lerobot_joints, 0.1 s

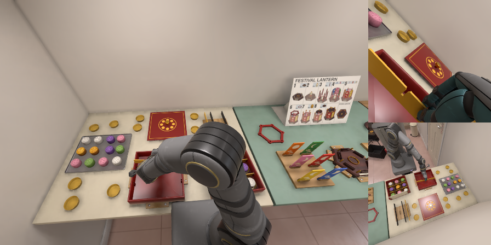R joints -46 21 9 129 -86 40 134, 368 250 90, 13 -3 -99, 99 -10 13, 0, tips 14 34 104, 18 44 105, 4 44 105. Torso joints 581. Base. Head -5 48. Camera 18 153 732, 67 -6 -74, -8 -100 0
{"j1.pos": -46.2, "j2.pos": 20.8, "j3.pos": 8.6, "j4.pos": 129.3, "j5.pos": -85.8, "j6.pos": 40.4, "j7.pos": 133.6, "grip.pos": 0, "thumb_x.pos": 13.5, "thumb_y.pos": 34.4, "thumb_z.pos": 103.9, "index_x.pos": 18.4, "index_y.pos": 43.7, "index_z.pos": 105.3, "middle_x.pos": 4.2, "middle_y.pos": 44.5, "middle_z.pos": 104.7, "t1.pos": 581.1, "forward.pos": 0.0, "left.pos": 0.0, "turn_left.pos": 0.0, "pan.pos": -4.6, "tilt.pos": 47.6}

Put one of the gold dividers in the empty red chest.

{"j1.pos": -46.6, "j2.pos": 21.4, "j3.pos": 8.3, "j4.pos": 129.8, "j5.pos": -88.7, "j6.pos": 40.1, "j7.pos": 134.0, "grip.pos": 0, "thumb_x.pos": 18.0, "thumb_y.pos": 60.5, "thumb_z.pos": 89.8, "index_x.pos": 15.5, "index_y.pos": 24.5, "index_z.pos": 95.2, "middle_x.pos": 4.2, "middle_y.pos": 35.5, "middle_z.pos": 99.9, "t1.pos": 581.1, "forward.pos": 0.1, "left.pos": -0.1, "turn_left.pos": 0.0, "pan.pos": -4.7, "tilt.pos": 47.6}
